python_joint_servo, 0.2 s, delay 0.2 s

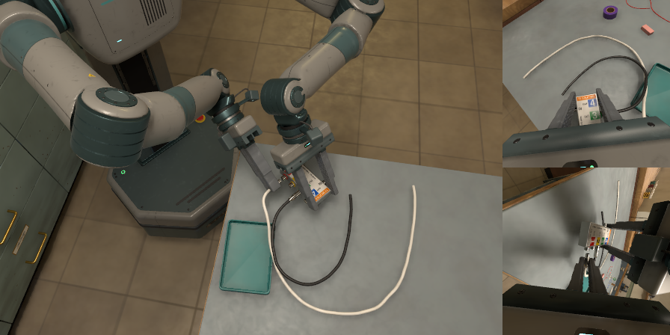R joints 103 3 -127 125 -145 92 45, 603 -4 54, 83 -4 -56, 56 3 83, 11. L joints 74 25 -78 107 -136 90 75, 701 60 56, 57 -3 -82, -5 -100 0, 50. Torso joints 664. Camera 908 -298 911, -38 29 -88, 66 75 -3
right.servo_j([1.805, 0.059, -2.223, 2.186, -2.524, 1.598, 0.793])
right.gripper.move(0.011)
left.servo_j([1.299, 0.433, -1.369, 1.873, -2.380, 1.569, 1.306])
left.gripper.move(0.050)
torso.move(0.664)

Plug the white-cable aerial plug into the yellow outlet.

right.servo_j([1.802, 0.060, -2.225, 2.163, -2.525, 1.592, 0.787])
right.gripper.move(0.000)
left.servo_j([1.300, 0.431, -1.367, 1.872, -2.376, 1.571, 1.306])
left.gripper.move(0.039)
